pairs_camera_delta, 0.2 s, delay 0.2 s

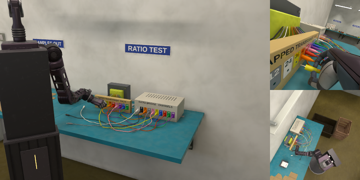R -242 136 1876, 38 72 59, 88 -9 -46, 1, tips 15 29 90, 18 48 91, 6 38 53, -8 36 47, -18 35 43. Base. Camera 724, 0 -95 -30

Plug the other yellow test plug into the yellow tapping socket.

position x=+0 y=+0 z=-1 rotation rx=+0.0 ry=+0.1 rz=+0.0 grip=-1 thumb thumb_x=+1 thumb_y=+3 thumb_z=-1 index index_x=-2 index_y=-4 index_z=-2 middle middle_x=+0 middle_y=+0 middle_z=+1 ring ring_x=+0 ring_y=+0 ring_z=+0 little little_x=+0 little_y=+0 little_z=+1
